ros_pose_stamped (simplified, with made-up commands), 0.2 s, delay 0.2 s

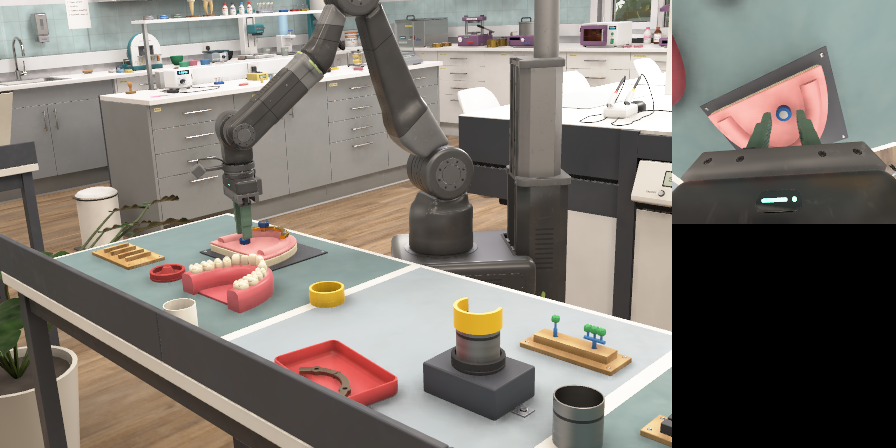R 495 82 55, 0 -1 -100, 42 -91 0, 35. Base. Camera 228 1702 515, 4 -96 -27, -100 -3 -5
pose: {position: {x: 0.4949, y: 0.0819, z: 0.0552}, orientation: {x: 0.976, y: 0.217, z: -0.001, w: 0.002}}
gripper: {position: 0.0353}
base: {forward: 0.0000, left: 0.0000, turn_left: 0.000}

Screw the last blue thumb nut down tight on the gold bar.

pose: {position: {x: 0.4949, y: 0.0821, z: 0.0406}, orientation: {x: 0.976, y: 0.217, z: -0.001, w: 0.002}}
base: {forward: 0.0000, left: 0.0003, turn_left: 0.000}
